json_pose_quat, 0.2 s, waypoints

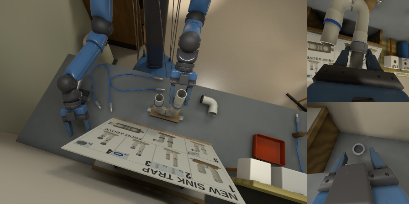R 701 -399 72, 77 4 -64, 5 -100 0, 70. L 627 38 199, 75 -16 -64, 21 98 0, 50. Base. Camera 850 -79 767, -37 3 -93, 6 100 0
{"right": {"position": [0.701, -0.399, 0.072], "rotation": [0.009, -0.906, -0.025, -0.422], "gripper": 0.070}, "left": {"position": [0.627, 0.038, 0.199], "rotation": [0.420, 0.095, 0.901, -0.045], "gripper": 0.050}, "base": [0.000, 0.000, 0.000]}

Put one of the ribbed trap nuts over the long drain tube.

{"left": {"position": [0.628, 0.038, 0.196], "rotation": [0.420, 0.089, 0.902, -0.042], "gripper": 0.042}}
